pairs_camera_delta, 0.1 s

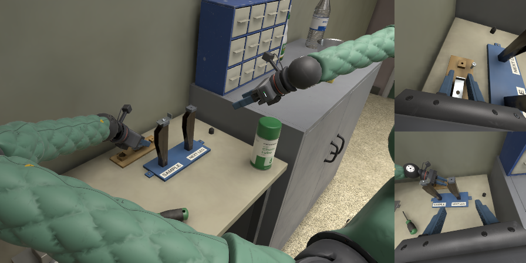R 139 -97 953, -71 29 64, 49 -45 75, 68. L -195 36 1106, 43 23 87, 78 39 -49, 30. Camera 674, 7 -84 -54

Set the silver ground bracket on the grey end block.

R: position x=+0 y=+0 z=+0 | L: position x=+1 y=-1 z=-1 rotation rx=-0.2 ry=+0.0 rz=+0.0 grip=-30
